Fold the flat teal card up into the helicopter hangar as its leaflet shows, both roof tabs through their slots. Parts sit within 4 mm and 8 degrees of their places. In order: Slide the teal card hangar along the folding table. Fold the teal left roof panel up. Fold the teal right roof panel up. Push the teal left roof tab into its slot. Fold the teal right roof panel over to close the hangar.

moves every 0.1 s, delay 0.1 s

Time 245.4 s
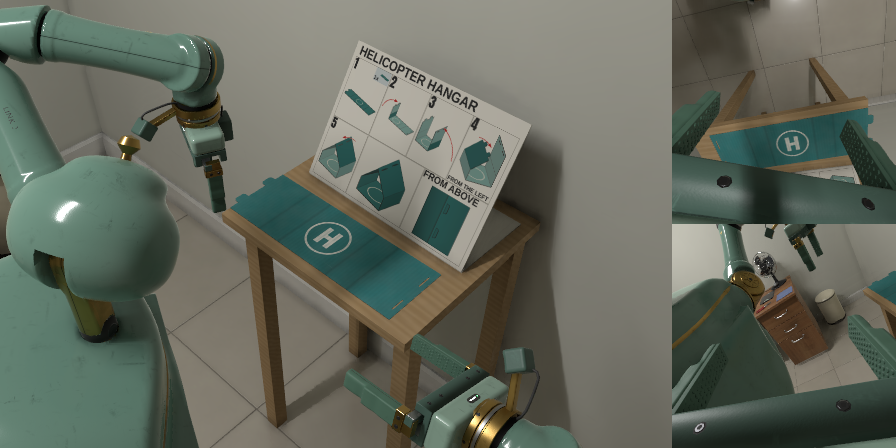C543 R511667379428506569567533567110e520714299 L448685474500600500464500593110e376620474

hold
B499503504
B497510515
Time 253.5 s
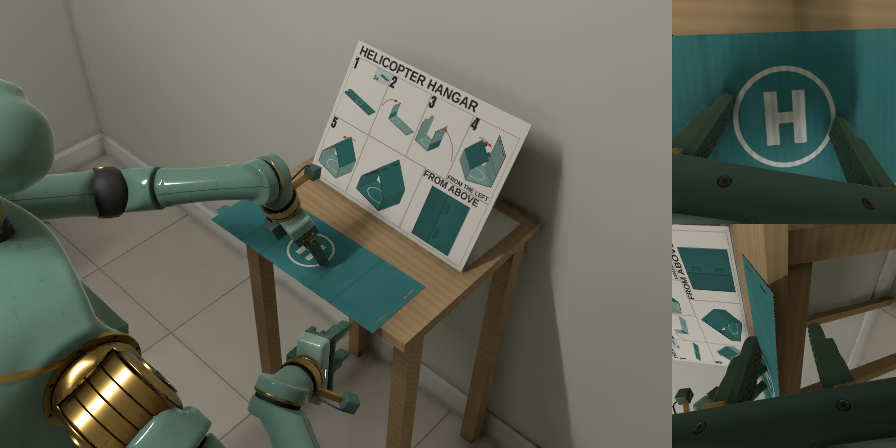C543 R502747450546536581493593463044e498717336 L486747504534592521551501414088e396709500

L499501499499500500500
hold
hold
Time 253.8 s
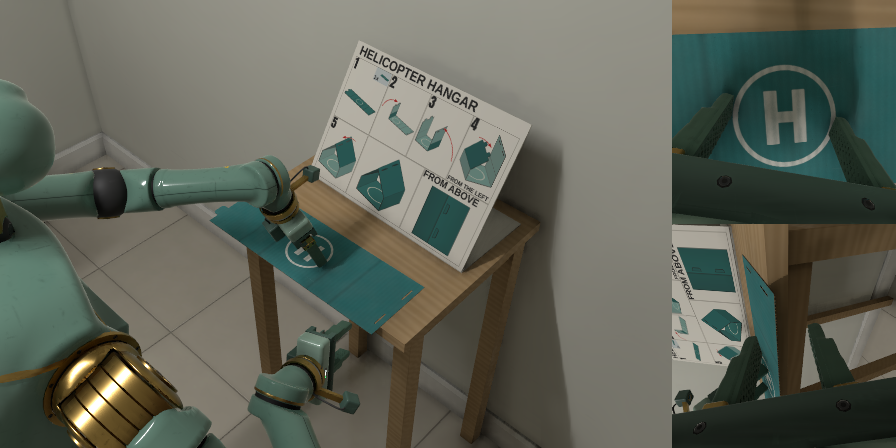C543 R502747450546536581493593463044e498717336 L486747504534592520551501414088e396709500

L498498499500497497500
L497494500500494494496
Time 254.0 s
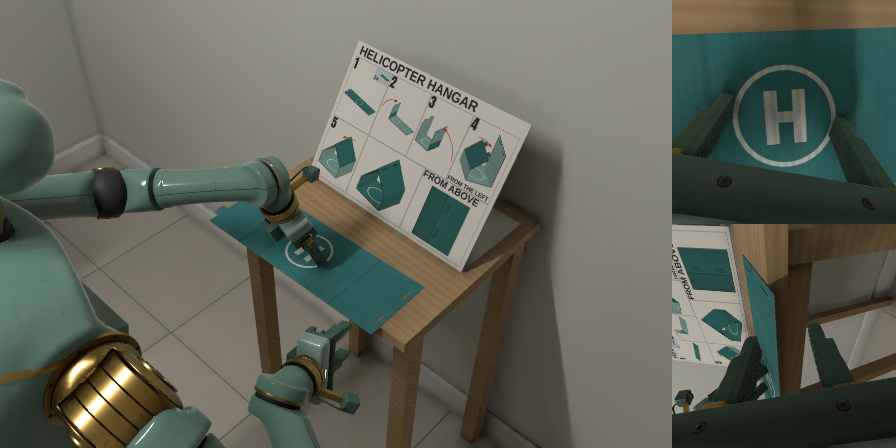C543 R502747450546536581493593463044e498717336 L486747503535591521552500414088e395709500

L495489501500490491500
L493486501501487488494
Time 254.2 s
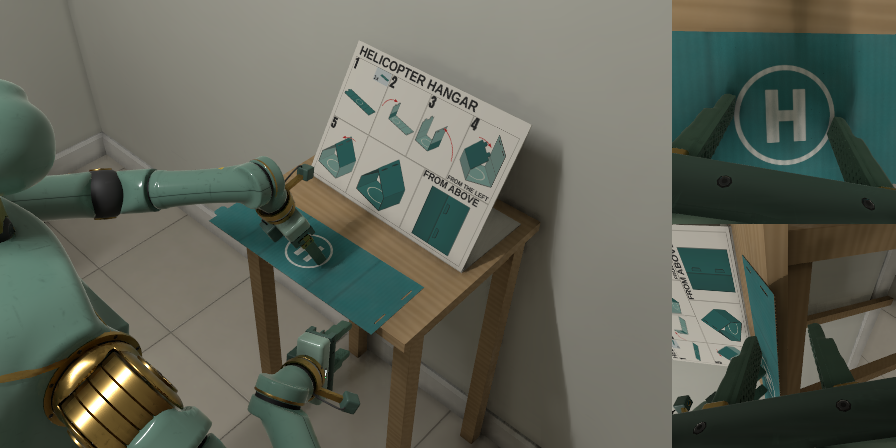C543 R502747450546536581493593463044e498717336 L485745504538590523556497417084e394710501

L489485499502484485500
L486485499502481483496
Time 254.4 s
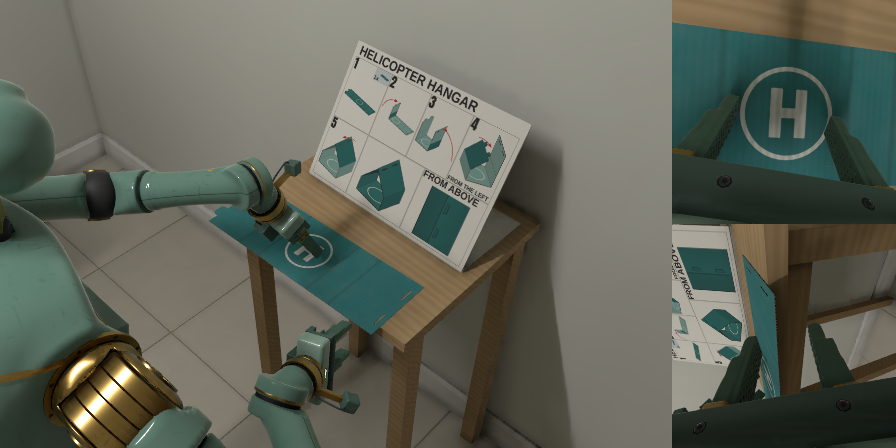C543 R502747450546536581493593463044e498717336 L484742504544585527563492423079e391712502

L482487499502480482500
L479490499503480481495
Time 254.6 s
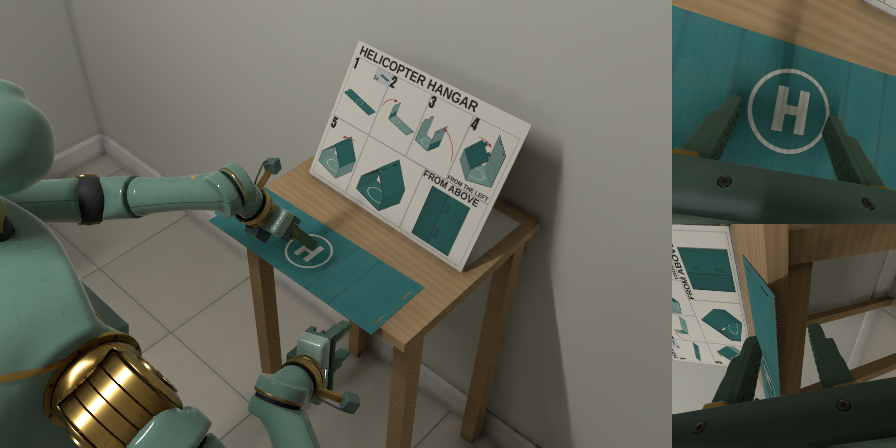C543 R502747450546536581493593463044e498717336 L479739503552577537574481436075e383717502

L476493498503479481500
L475495498503479481496
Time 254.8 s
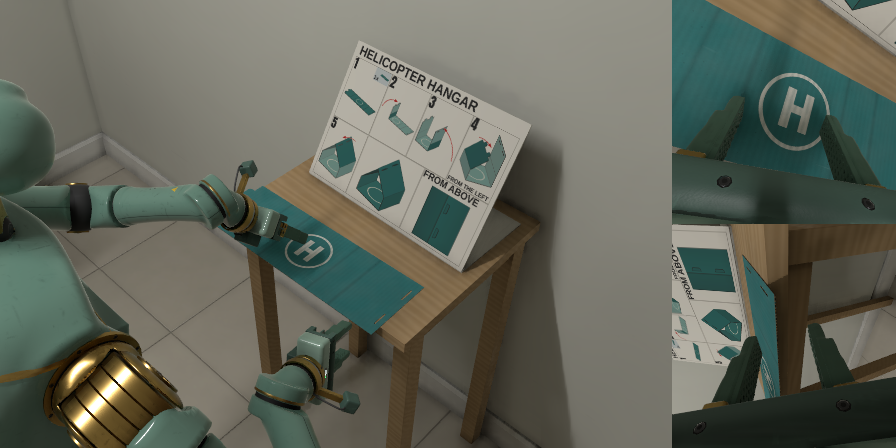C543 R502747450546536581493593463044e498717336 L475737503556570544578473444070e380719502

L473498498503479480500
L472501498503479480496
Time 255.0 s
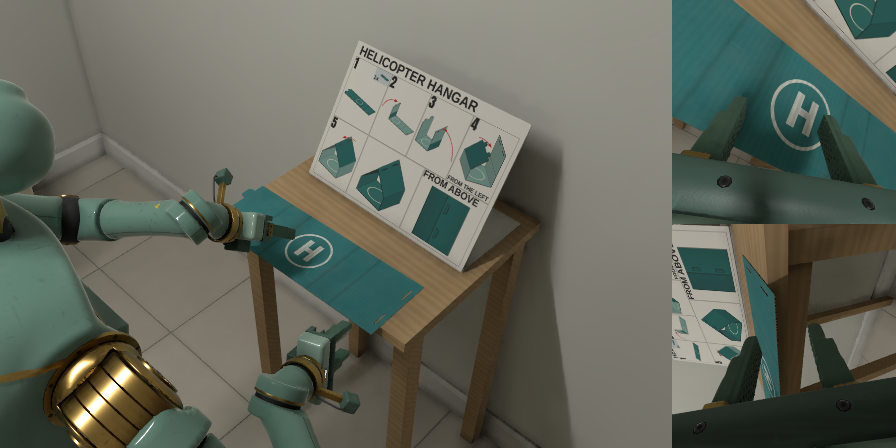C543 R502747450546536581493593463044e498717336 L468736502559559555581458459066e372727498

L471503499503478481500
L472505500503478481495
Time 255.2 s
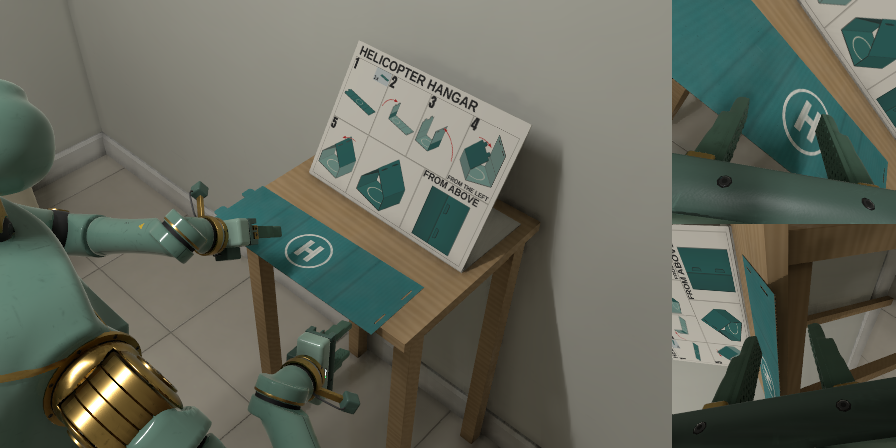C543 R502747450546536581493593463044e498717336 L462737502557550565579446471062e367732493

L472506501503478480500
L473508502503479480496
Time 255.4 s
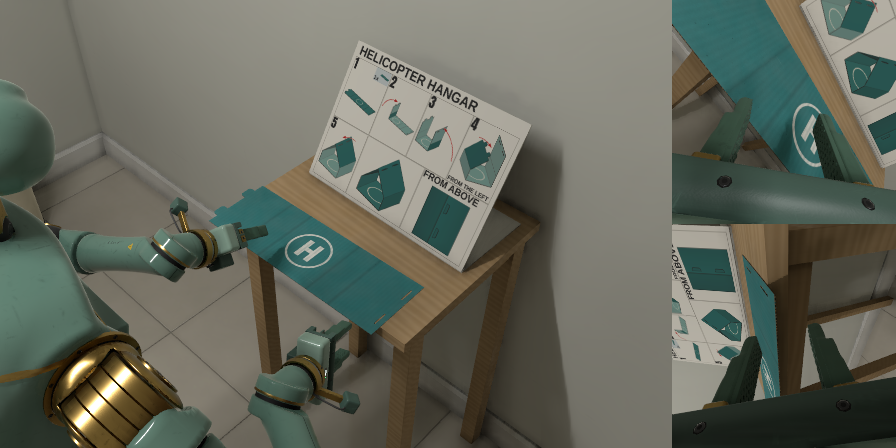C543 R502747450546536581493593463044e498717336 L458737502554543572576438480057e365734490

L474509503503479481500
L476511505503479481495
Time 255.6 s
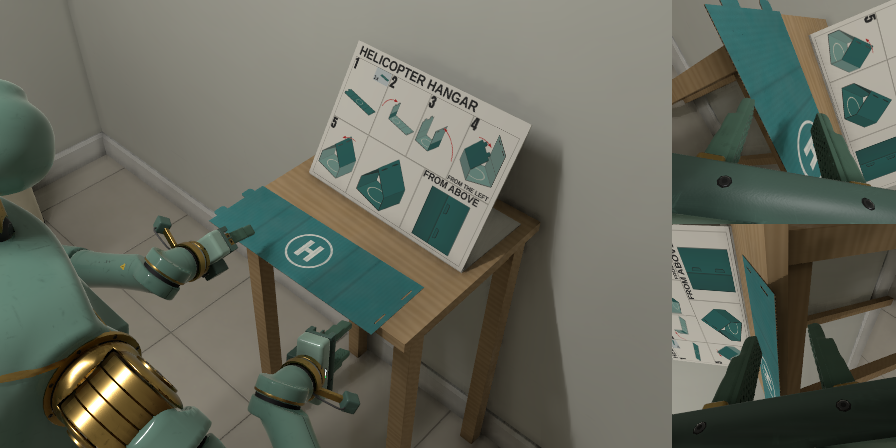C543 R502747450546536581493593463044e498717336 L452739503548534580567427491053e360738485

L478512508503478481500
L481512510503479481496
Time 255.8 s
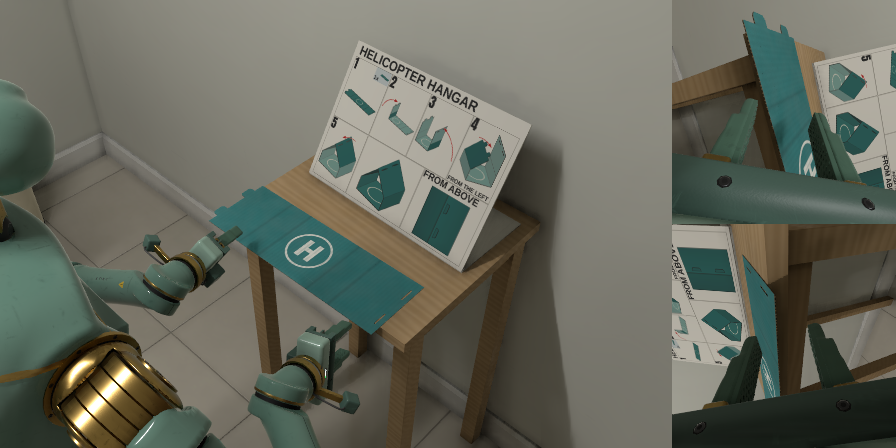C543 R502747450546536581493593463044e498717336 L446742505537525590554416502048e357742477

L487510508502484485500
L492508506502488489500
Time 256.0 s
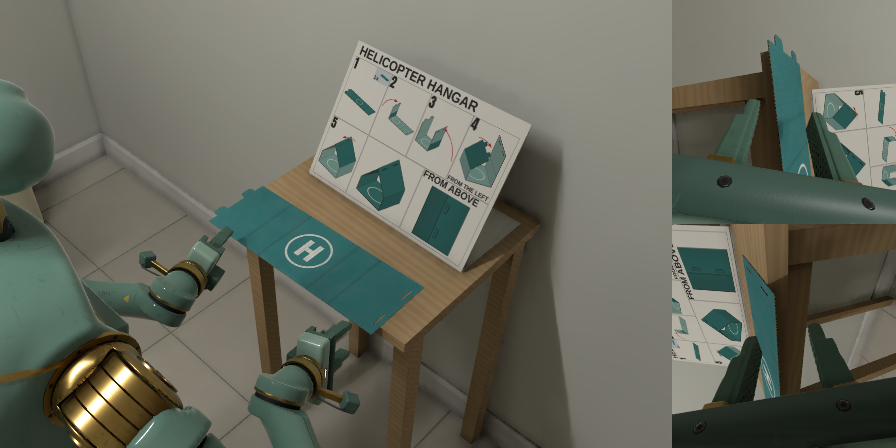C543 R502747450546536581493593463044e498717336 L443744507528520594542410507044e358744473

L496504504
L498501501500498498500
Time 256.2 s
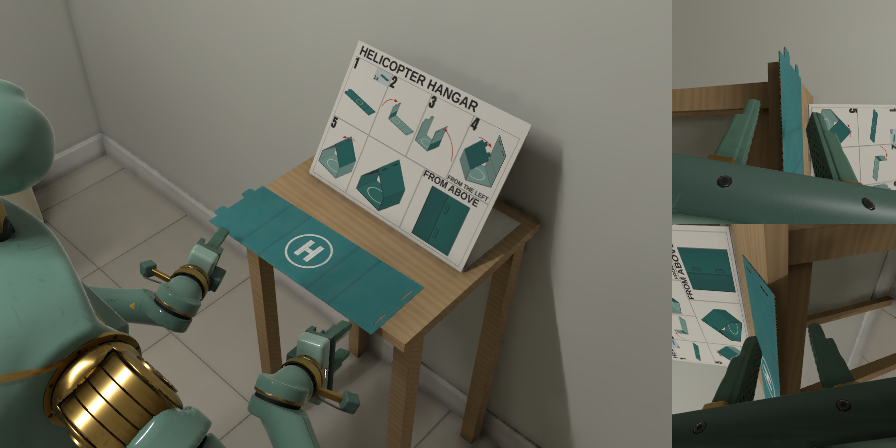C543 R502747450546536581493593463044e498717336 L443746508524518595537408508044e358745471

hold
hold
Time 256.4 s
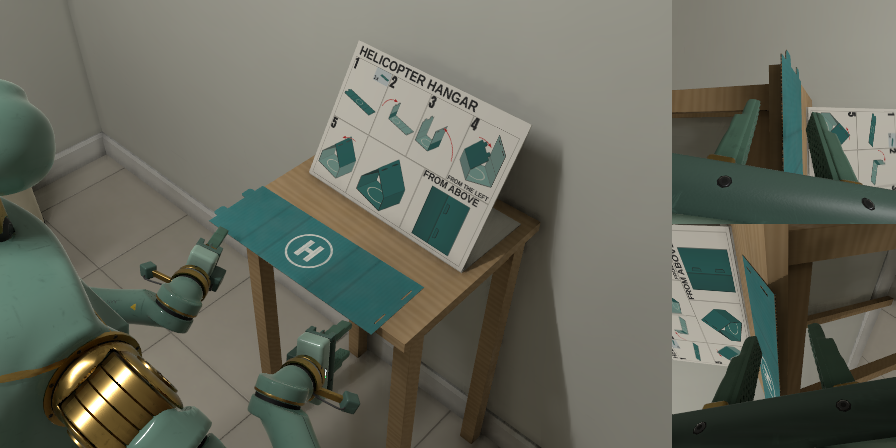C543 R502747450546536581493593463044e498717336 L442746508523518596537407509044e358745471

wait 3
L501499500
hold
hold
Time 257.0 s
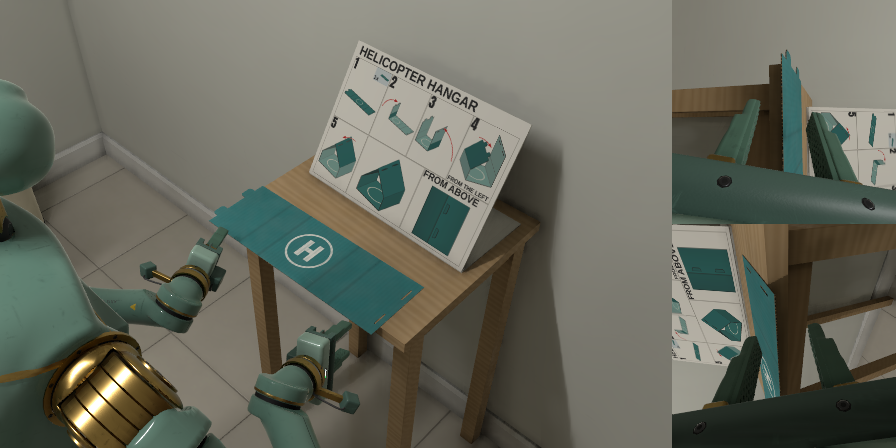C543 R502747450546536581493593463044e498717336 L443746508523518595537407509044e359745471

hold
R499501509507501498500 L504502503502499493500
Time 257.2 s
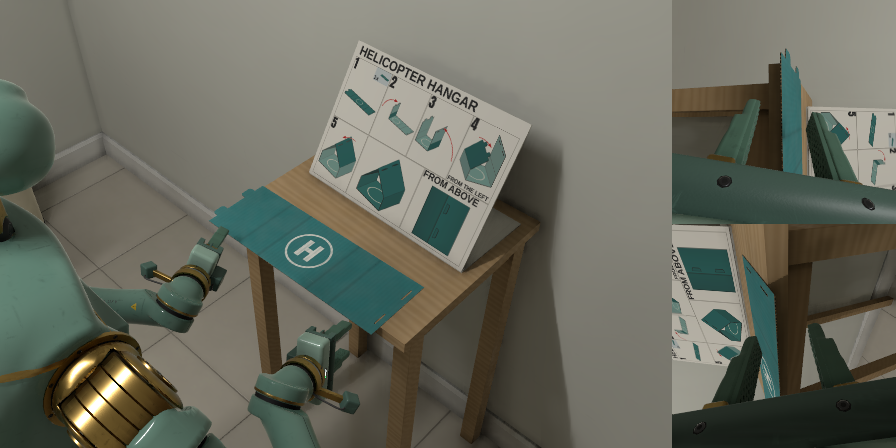C543 R502747450546536581493593463044e498717336 L443745508523518595537407509044e359745471

R498502517514501497500 L509504506504498486500
R498503522517500497500e485522512 L511504509505498484500
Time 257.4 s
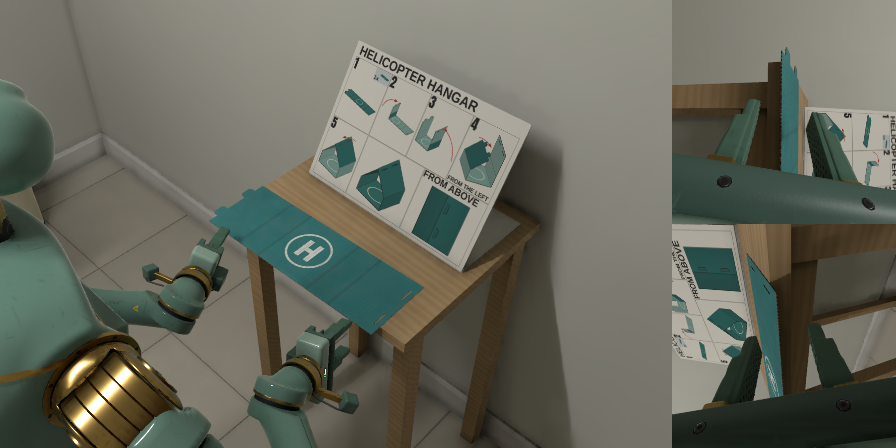C543 R502748452548530583494595469044e496719337 L444746509523515596530405507044e359745471

R500501522517500497500 L510502510505498484500
R502500522517501497500 L508501511505498483500
